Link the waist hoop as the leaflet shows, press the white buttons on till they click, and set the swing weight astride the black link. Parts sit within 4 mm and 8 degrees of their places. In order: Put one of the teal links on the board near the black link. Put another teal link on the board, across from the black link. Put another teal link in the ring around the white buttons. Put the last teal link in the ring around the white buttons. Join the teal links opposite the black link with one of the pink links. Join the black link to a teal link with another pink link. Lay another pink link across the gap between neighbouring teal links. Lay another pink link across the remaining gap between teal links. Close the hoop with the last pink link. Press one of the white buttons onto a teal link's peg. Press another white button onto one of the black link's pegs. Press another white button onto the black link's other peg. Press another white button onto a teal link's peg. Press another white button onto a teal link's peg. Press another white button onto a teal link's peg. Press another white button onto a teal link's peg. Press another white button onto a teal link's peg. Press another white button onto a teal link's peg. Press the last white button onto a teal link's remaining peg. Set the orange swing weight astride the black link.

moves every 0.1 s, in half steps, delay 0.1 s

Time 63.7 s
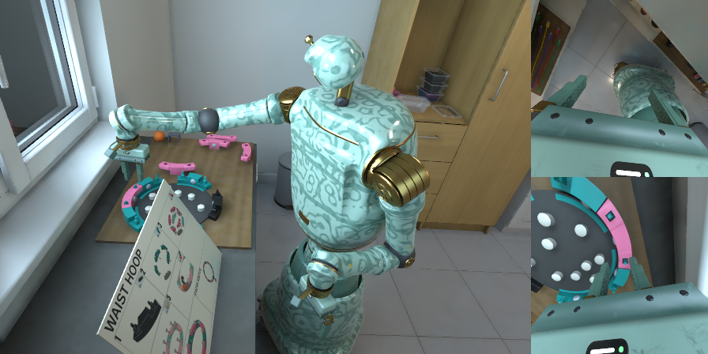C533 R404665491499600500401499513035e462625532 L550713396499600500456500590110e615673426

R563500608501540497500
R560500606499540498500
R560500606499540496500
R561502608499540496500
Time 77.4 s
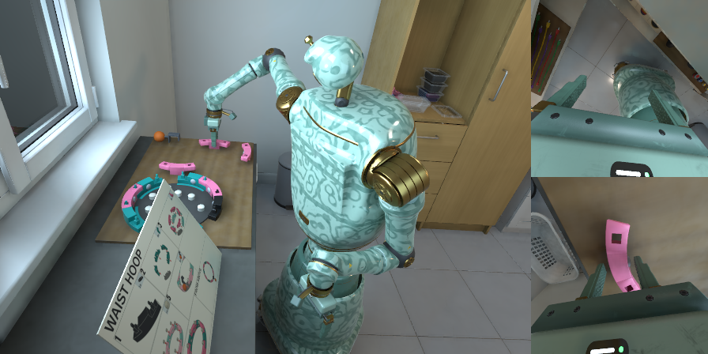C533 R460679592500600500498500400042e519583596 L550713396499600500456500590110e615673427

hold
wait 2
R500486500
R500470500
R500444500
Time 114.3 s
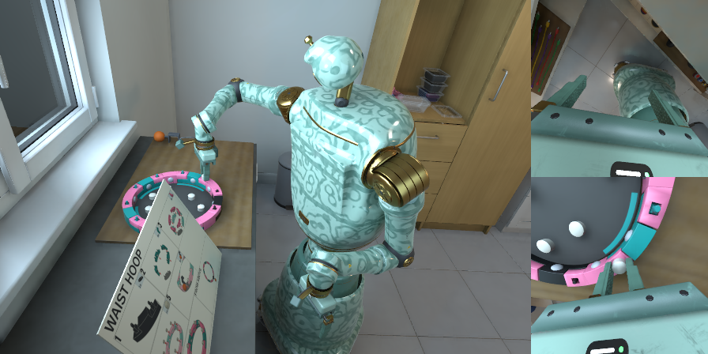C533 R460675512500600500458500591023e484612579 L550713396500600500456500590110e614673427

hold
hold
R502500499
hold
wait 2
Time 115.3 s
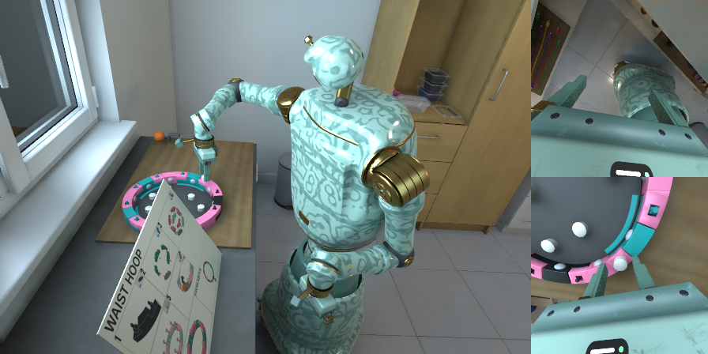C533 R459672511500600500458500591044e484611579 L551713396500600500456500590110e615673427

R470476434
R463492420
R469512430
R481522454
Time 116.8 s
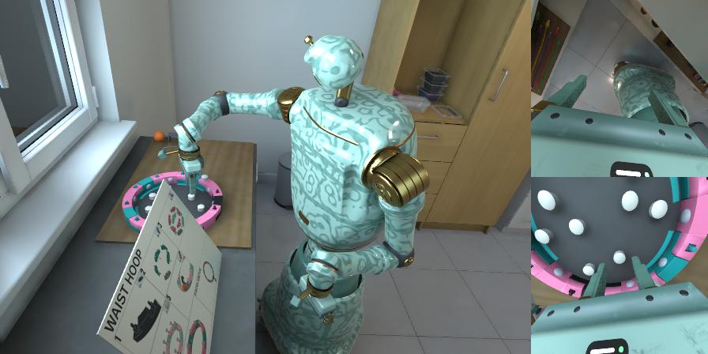C533 R450674492500600500458500591044e470619561 L550713396500600500456500590110e615673427

R502526499
R502532499
R500528500
R501522502
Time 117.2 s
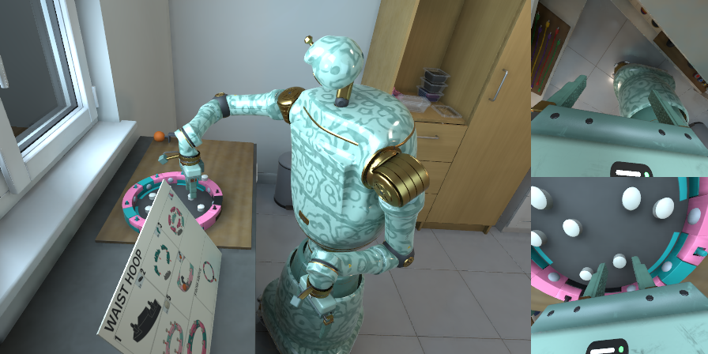C533 R450680492500600500458500591044e471622561 L551713396500600500456500590110e615673427

R500512500
R502508499
hold
hold
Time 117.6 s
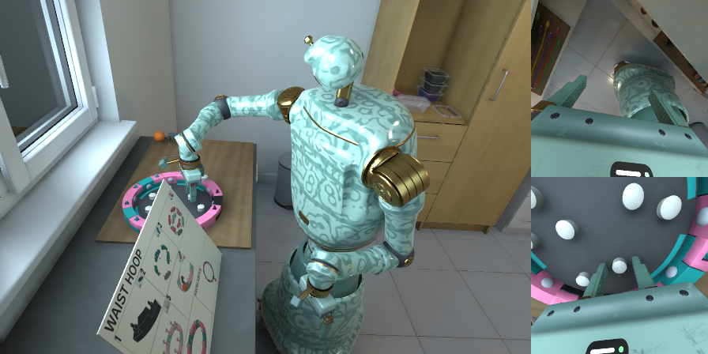C533 R450683492500600500458500591044e471623560 L550713396500600500456500590110e615673427

hold
R500498500500500500460
R500500500500500500460
R500500500500500500465
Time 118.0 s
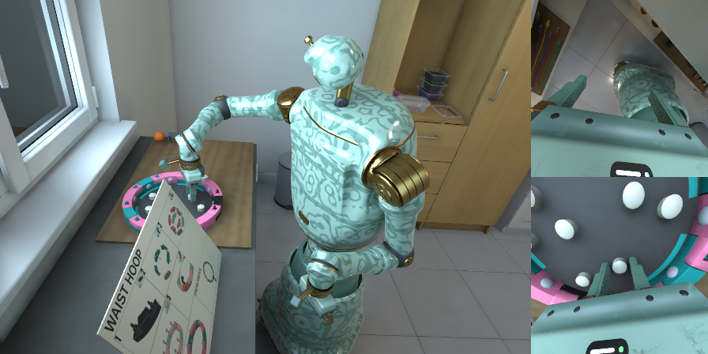C533 R450683492500600500458500591023e471624560 L550713396500600500456500590110e615673427

hold
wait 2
R501488502
R501472502
R504448501
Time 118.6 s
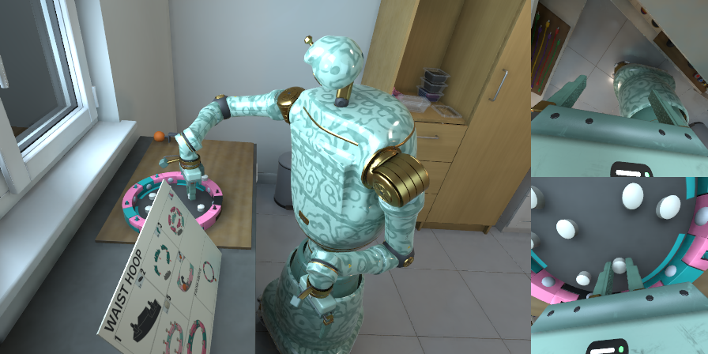C533 R450682492500600500458500591023e471623561 L550714396500600500456500590110e615673427

R515430499
R551440502
R584462506
R591484508
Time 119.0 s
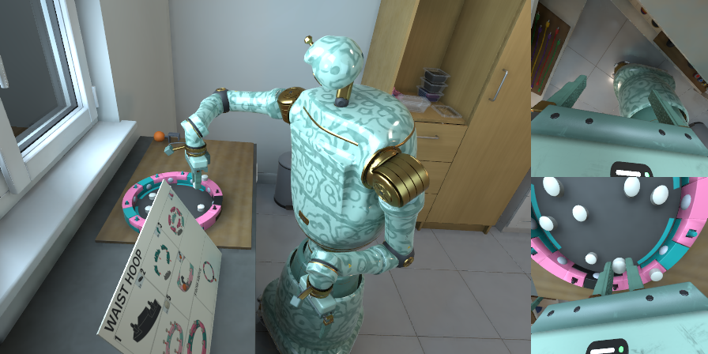C533 R457670492499600499458500591023e471617562 L550714396500600500456500590110e615673427

R580500507
R554508503
R530512501
R515510499
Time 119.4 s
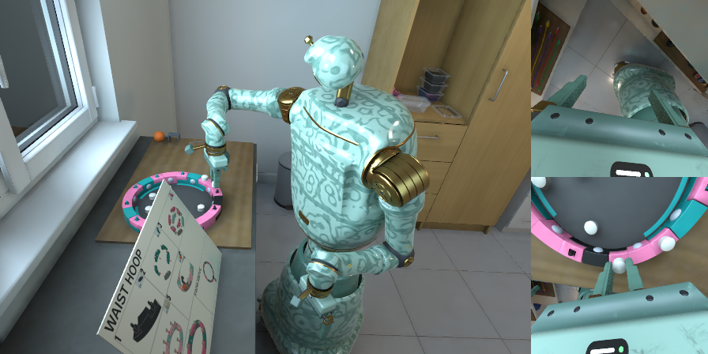C533 R472669493500600500458500591023e472616565 L551714396500600500456500590110e614673427

R506508500
hold
hold
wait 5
R501504502
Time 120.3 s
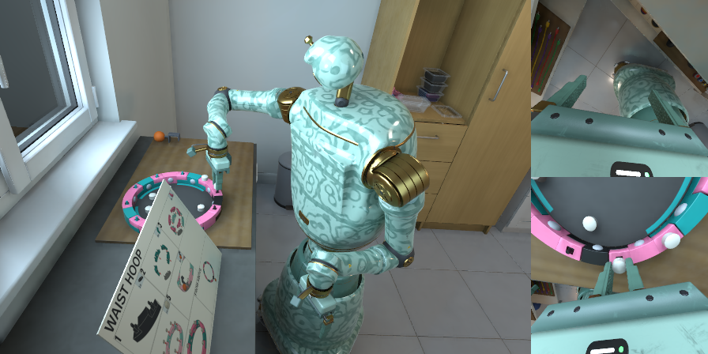C533 R473671493500600500458500591023e472617565 L551713396500600500456500590110e615673427

R501508502
R500510500
R502510499
R502510499
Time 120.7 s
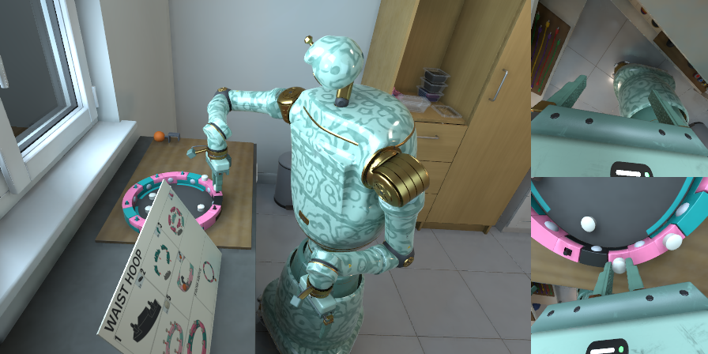C533 R473673493500600500458500591023e473617565 L551713396500600500456500590110e615673427

R500512500
R500508500501500502500
hold
hold
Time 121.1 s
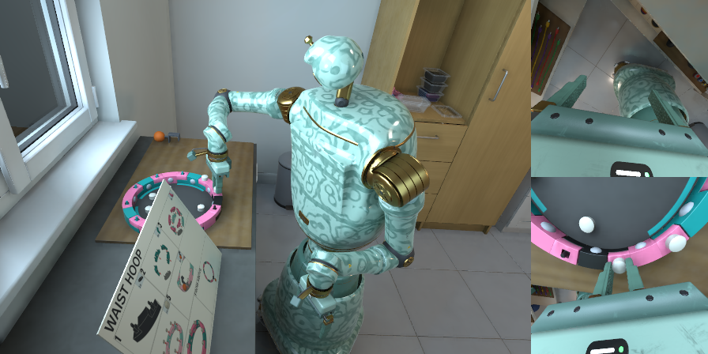C533 R473675493500600500458500591023e473619565 L550713396500600500456500590110e615673427

hold
R500508500
R500516500
R500514500
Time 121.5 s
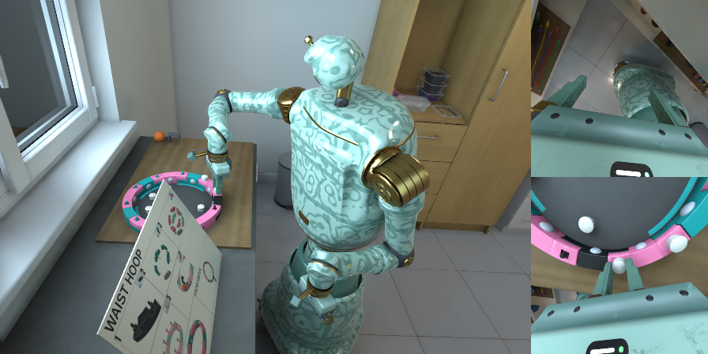C533 R473676493500600500458500591023e473619565 L551713396500600500456500590110e615673427

R500514500
R500516500
hold
hold
R501504502
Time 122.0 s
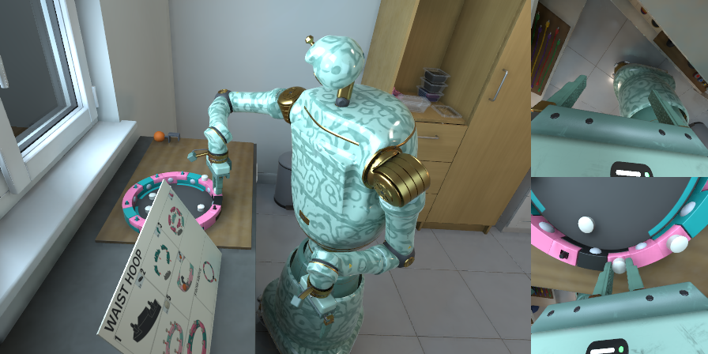C533 R473676493499600500458500591023e473619565 L551714396500600500456500590110e615673427

R501496502
R502492499
R502492499
hold
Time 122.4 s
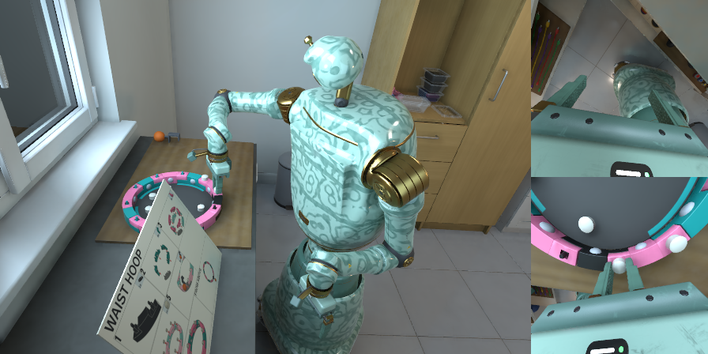C533 R473675493500600500458500591023e473619565 L550713396500600500456500590110e614674427

hold
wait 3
R500502500
R500506500500500500513
hold
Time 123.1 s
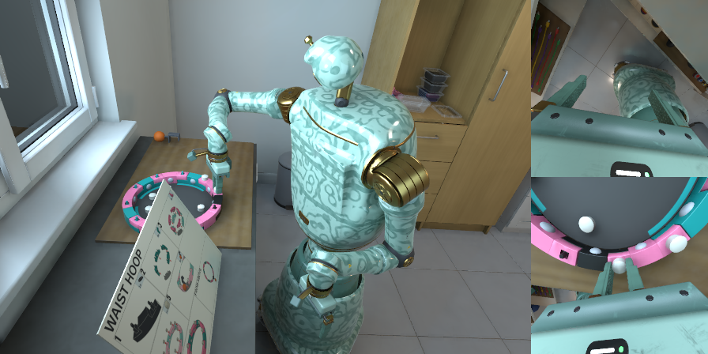C533 R473675493500600500458500591023e473619565 L550713396500600500456500590110e614673427

hold
hold
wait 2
R500488500
R499476498500500500508
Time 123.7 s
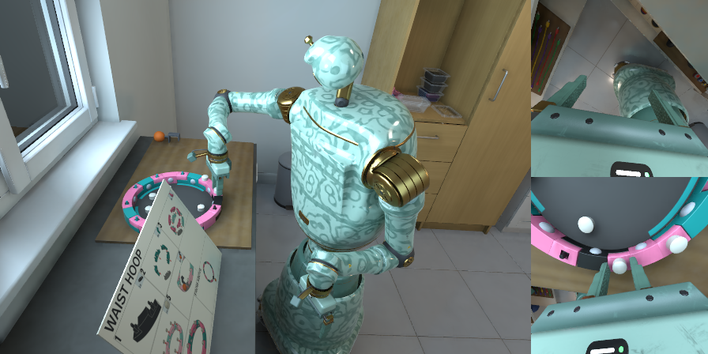C533 R473676493500600500458500591036e473619565 L551714396500600500456500590110e615673427

R489468485
R474466466
R461478445
R453494433
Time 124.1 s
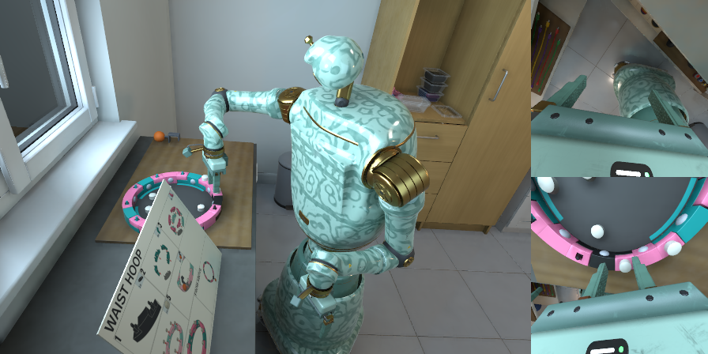C533 R469669488500600500458500591044e470617561 L551713396500600500456500590110e615673427

R458512444
R473522463
R487522481
R496518493
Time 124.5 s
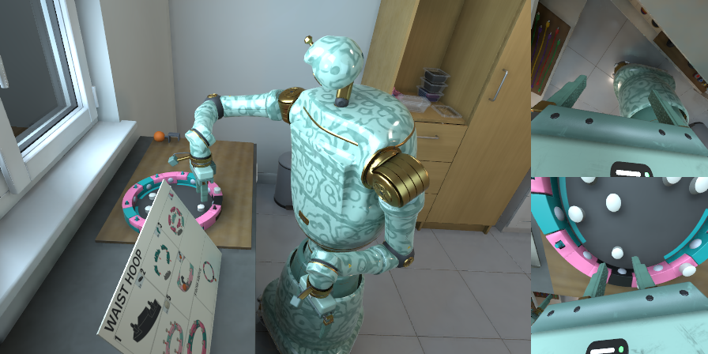C533 R461672478500600501458500591044e465619550 L550713396500600500456500590110e615673427

R499512498
R500506500
R500502500
hold
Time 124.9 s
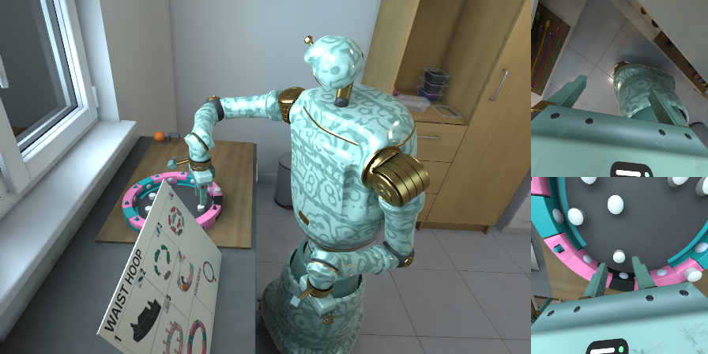C533 R461674477500600500458500591044e465621549 L550713396500600500456500590110e615673427

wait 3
R500506500
R500516500
R500528500
R502534499
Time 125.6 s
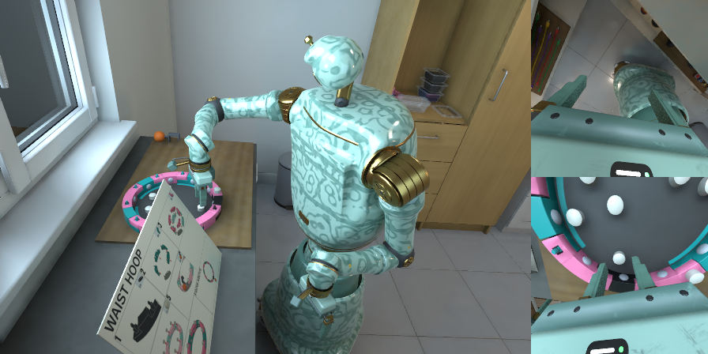C533 R461676477500600500458500591044e465622549 L551713396500600500456500590110e615673427

R502530499
R500522500
R500512500
R500508500
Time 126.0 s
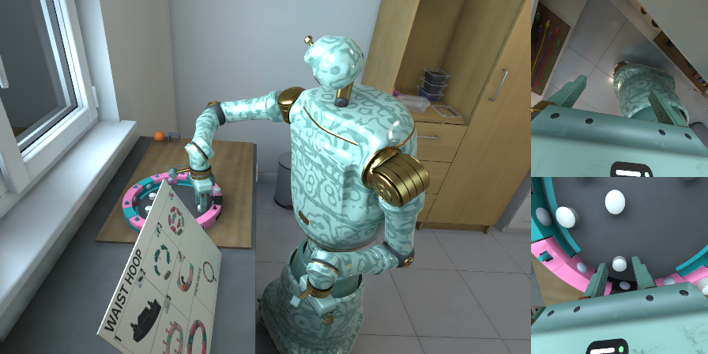C533 R461682477500600500458500591044e466626548 L551713396500600500456500590110e615673427

hold
hold
R502498499500500500460
R503500501500500500460
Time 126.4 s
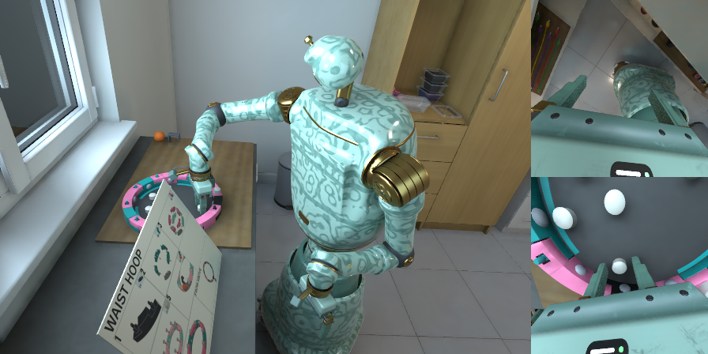C533 R461684477500600500458500591044e466626548 L550713396500600500456500590110e615673427

R500500500500500500474
hold
hold
hold
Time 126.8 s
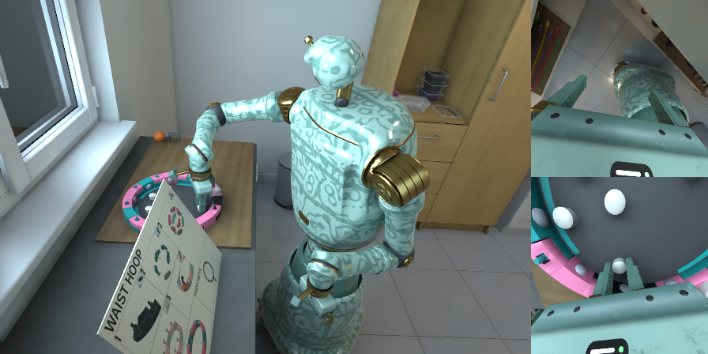C533 R461684477500600500458500591023e466626548 L551713396500600500456500590110e615673427

R501490502
R501476502
R502458499
R506442498500496500500e491476499
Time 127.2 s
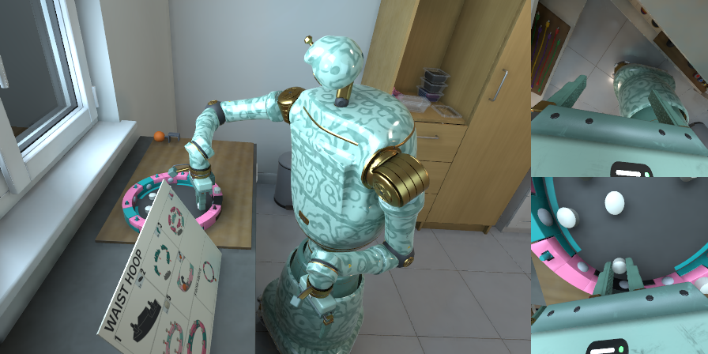C533 R461680477500600500458500591023e466625549 L550714396500600500456500590110e615673427

R525442487500482500500
R546452474500466500500
R553474470500466500500
R546496474502474499500
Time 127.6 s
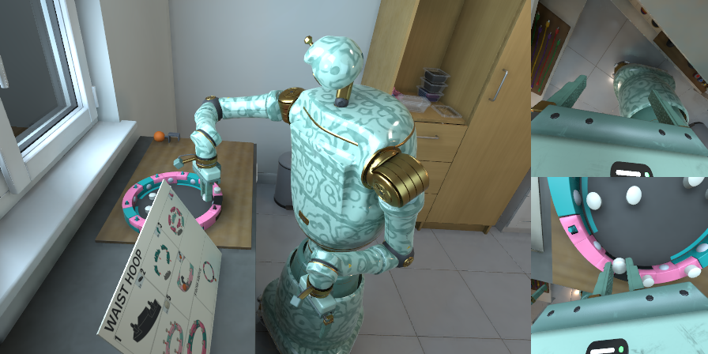C533 R467669473499600499444500583023e463620546 L551713396500600500456500590110e614674427

R530508484501484497500
R516510491499494498500
R508508497
R504506499
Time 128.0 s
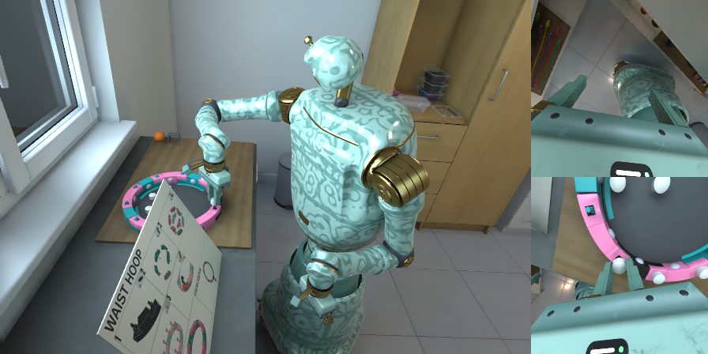C533 R473671470500600500436500577023e462621541 L550714396500600500456500590110e614674427

hold
hold
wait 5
R501504502
R499508503
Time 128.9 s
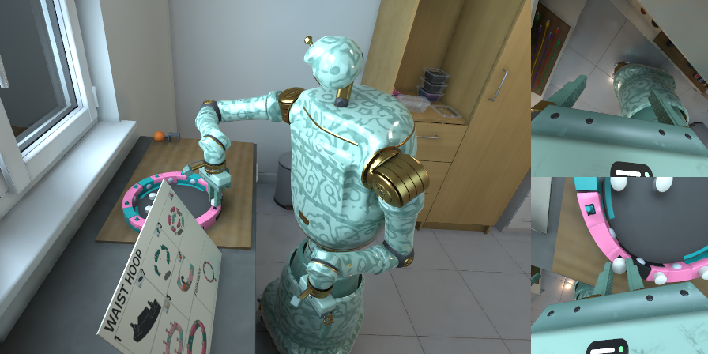C533 R473671470500600500436500577023e462622541 L551714396500600500456500590110e614674427

R501510502
R501508502
R500510500
R500512500
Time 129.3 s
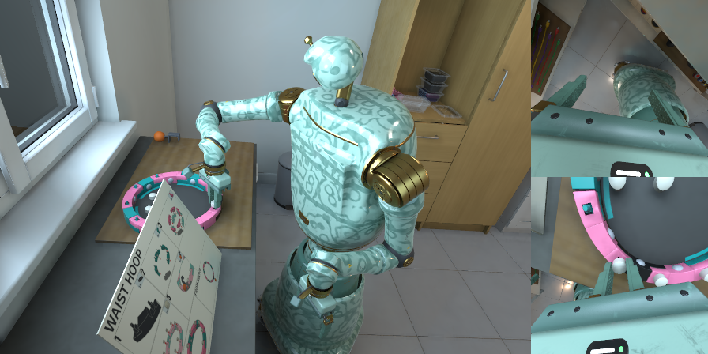C533 R473673470500600500436500577023e463623541 L551714396500600500456500590110e614674427

R502510499
hold
hold
hold
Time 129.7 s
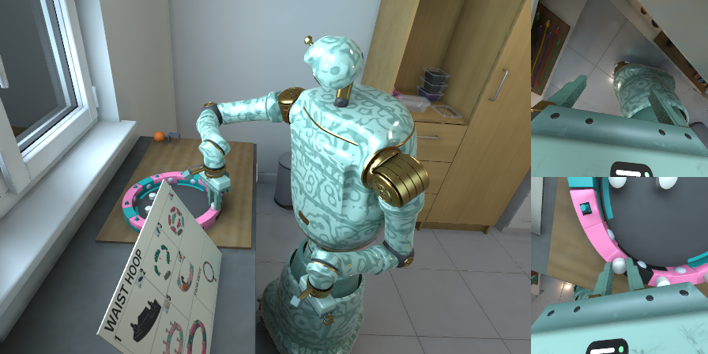C533 R473675470500600500436500577023e463624541 L551713396500600500456500590110e614674427

R500506500
R500514500
R501514502
R501516502
R501516502500500500500
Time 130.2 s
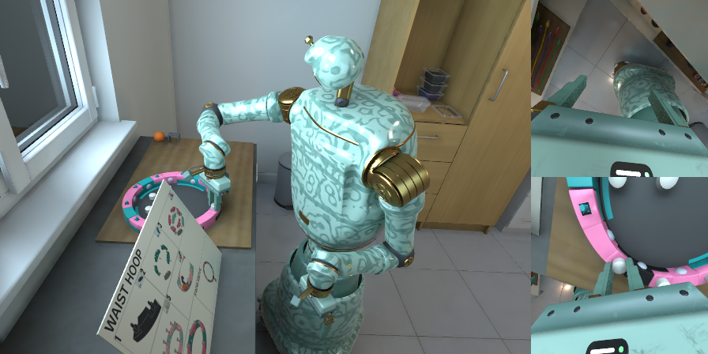C533 R473676470500600500436500577023e463625541 L551713396499600500456500590110e614674427

hold
hold
R501506502
R501496502
R501492502
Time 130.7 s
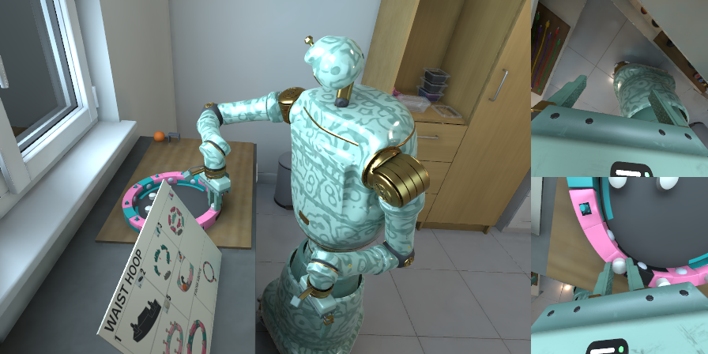C533 R473676470500600500436500577023e463625541 L551714396500600500456500590110e614674427

hold
hold
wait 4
R500502500
R500506500500500500513
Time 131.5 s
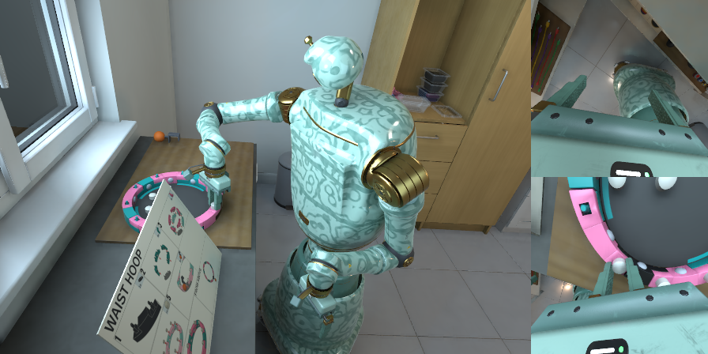C533 R473675470500600499436500577023e463624542 L550713396500600500456500590110e614674427

hold
hold
hold
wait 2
R500488500
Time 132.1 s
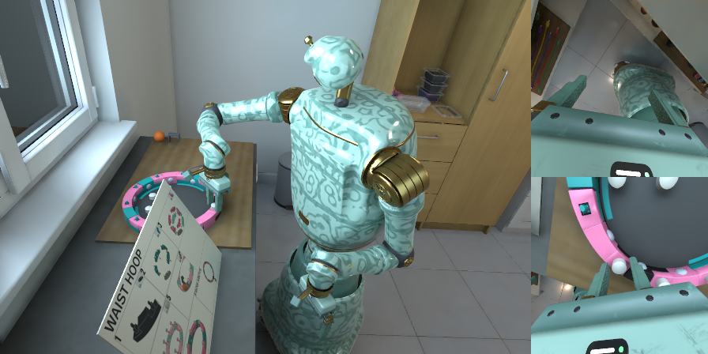C533 R473676470500600499436500577036e463625542 L551713396500600500456500590110e614674427

R498474501500498500508
R480464502502490499500
R456460502502480499500e496484501
R427472503500468500500
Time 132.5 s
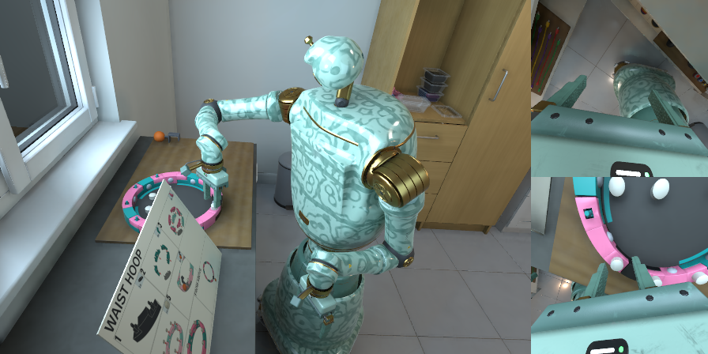C533 R470670471500600500432500574044e462621542 L551713396500600500456500590110e614674427

R406488504501460502500
R396498505501458502500
R400504503500458500500
R423516502500466500500
